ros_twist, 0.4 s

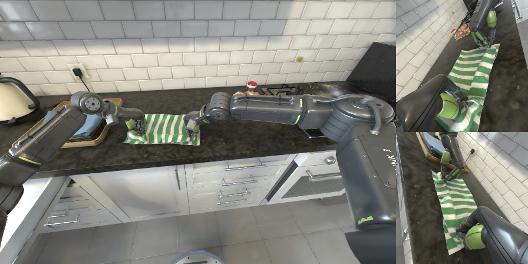R 540 -19 948, 6 4 -100, 77 64 7, 0, tips 17 43 123, 21 52 126, 4 52 126, -12 47 122, -27 49 109. L 578 198 949, 5 -5 -100, -67 74 -7, 0, tips 17 -38 124, 21 -52 126, 6 -49 125, -13 -47 122, -28 -49 110. Base. Head -5 42. Camera 107 -6 1357, 74 -7 -67, -9 -100 0

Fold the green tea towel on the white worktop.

right_twist: {linear: {x: 0.008, y: 0.001, z: -0.027}, angular: {x: -0.02, y: 0.03, z: 0.00}}
right_gripper: {position: 0.000}
right_thumb: {thumb_x: 0.000, thumb_y: 0.000, thumb_z: 0.000}
right_index: {index_x: 0.000, index_y: 0.000, index_z: 0.000}
right_middle: {middle_x: 0.000, middle_y: 0.000, middle_z: 0.000}
right_ring: {ring_x: 0.000, ring_y: 0.000, ring_z: 0.000}
right_little: {little_x: 0.000, little_y: 0.000, little_z: 0.000}
left_twist: {linear: {x: 0.008, y: 0.000, z: -0.026}, angular: {x: 0.05, y: 0.03, z: 0.00}}
left_gripper: {position: 0.000}
left_thumb: {thumb_x: 0.000, thumb_y: 0.000, thumb_z: 0.000}
left_index: {index_x: 0.000, index_y: 0.000, index_z: 0.000}
left_middle: {middle_x: 0.000, middle_y: 0.000, middle_z: 0.000}
left_ring: {ring_x: 0.000, ring_y: 0.000, ring_z: 0.000}
left_little: {little_x: 0.000, little_y: 0.000, little_z: 0.000}
cmd_vel: {linear: {x: 0.000, y: 0.000}, angular: {z: 0.000}}
head: {pan: 0.00, tilt: 0.00}
